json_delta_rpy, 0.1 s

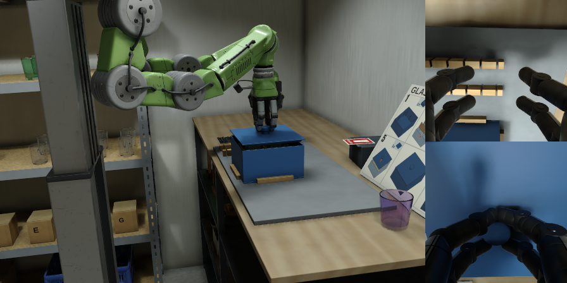R 441 5 155, 0 0 -100, -1 100 0, 0, tips 19 -4 146, 18 8 146, -18 13 146, -18 -13 146. L 519 279 153, 0 0 -100, 100 1 0, 46, tips 19 31 146, 18 -31 146, -18 -31 146, -18 32 147. Base. Camera 134 -1187 452, 12 96 -26, 99 -14 -5

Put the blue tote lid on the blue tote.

{"right": {"position": {"x": -0.1, "y": -0.1, "z": -1.2}, "rotation": {"roll": -1.0, "pitch": 0.5, "yaw": -0.5}}}
